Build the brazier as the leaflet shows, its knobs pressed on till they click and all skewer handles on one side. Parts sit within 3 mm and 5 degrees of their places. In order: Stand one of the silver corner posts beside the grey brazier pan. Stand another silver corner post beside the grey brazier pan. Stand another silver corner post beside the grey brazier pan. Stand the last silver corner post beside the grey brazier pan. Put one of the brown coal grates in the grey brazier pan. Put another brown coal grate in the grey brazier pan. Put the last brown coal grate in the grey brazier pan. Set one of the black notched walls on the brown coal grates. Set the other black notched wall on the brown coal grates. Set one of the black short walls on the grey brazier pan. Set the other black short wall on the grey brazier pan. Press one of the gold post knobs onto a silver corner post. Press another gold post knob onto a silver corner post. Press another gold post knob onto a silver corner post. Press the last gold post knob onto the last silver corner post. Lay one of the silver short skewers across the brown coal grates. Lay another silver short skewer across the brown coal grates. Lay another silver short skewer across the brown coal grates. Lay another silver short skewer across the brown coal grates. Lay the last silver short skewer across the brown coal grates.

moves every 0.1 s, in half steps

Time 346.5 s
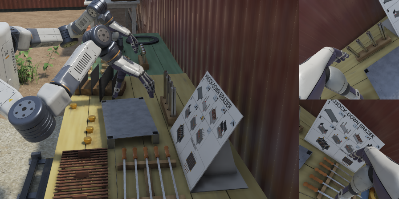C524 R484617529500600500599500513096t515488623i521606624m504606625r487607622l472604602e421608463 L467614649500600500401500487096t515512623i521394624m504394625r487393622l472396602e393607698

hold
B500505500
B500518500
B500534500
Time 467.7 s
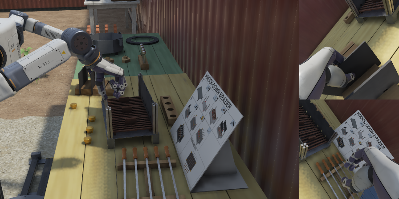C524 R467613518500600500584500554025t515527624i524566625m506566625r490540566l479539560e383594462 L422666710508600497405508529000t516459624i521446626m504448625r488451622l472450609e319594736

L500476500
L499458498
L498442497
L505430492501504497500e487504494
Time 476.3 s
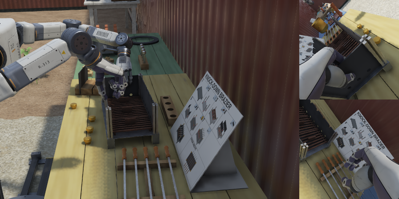C524 R467613518500600500584500554025t515527624i524566625m506566625r490540566l479539560e383594462 L462657651502599488502512599000t515460624i521446626m505448625r488451621l472450609e395603719

Lt500502500i500498500m499498500r500498500l500498500
Lt500503500i499496500m500495500r500495500l500495500
Lt500509499i500489499m500488500r500487500l500486500
Lt500511499m500489500r500489500l500487500
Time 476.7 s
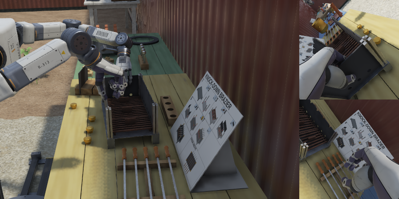C524 R467613518500600500584500554025t515527624i524566625m506566625r490540566l479539560e383594462 L462656651502599488502512599008t515465624i521442625m504443625r488446621l472445609e395603719

Lt500508500i500493500r500489501
Lt500502500l500494500
hold
L501502502
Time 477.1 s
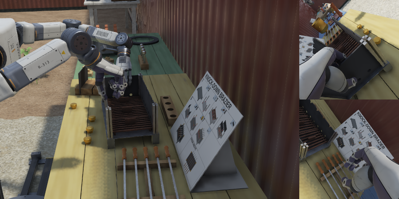C524 R467613518500600500584500554025t515527624i524566625m506566625r490540566l479539560e383594462 L462657651502599488502512599022t515472624i521435625m504436625r488436622l472434609e395603719

Lr500499500
hold
hold
L498488501e499486503
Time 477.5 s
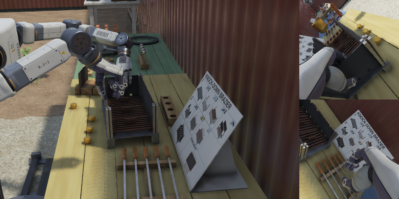C524 R467613518500600500584500554025t515527624i524566625m506566625r490540566l479539560e383594462 L462657651502599488502512599021t515471624i521435625m504436625r488435622l472433609e395603719

L498474501
L500452500
L500438500
L498436504500498500500
